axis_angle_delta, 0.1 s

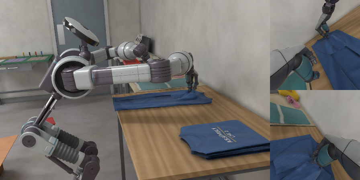R 891 14 71, -4 -2 -100, 81 58 -4, 0, tips 21 47 154, 29 64 155, 4 59 153. L 690 186 119, -1 -1 -100, -100 8 1, 31, tips 21 -33 153, 30 -83 154, 6 -84 154. Base. Camera 163 -1666 608, 18 94 -28, 98 -20 -5

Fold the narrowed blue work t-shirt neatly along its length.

right position: -0.7 -1.2 0.2; rotation: 0.05 0.73 -0.69 0.1; thumb: 0.5 3.9 -1.8; index: -0.1 -2.8 -1.3; middle: 0.2 -0.9 -0.5
left position: 0.0 0.0 0.0; gripper: 3.1; thumb: 0.0 0.0 0.0; middle: 0.0 0.0 0.0
base: 0.0 0.0 0.0
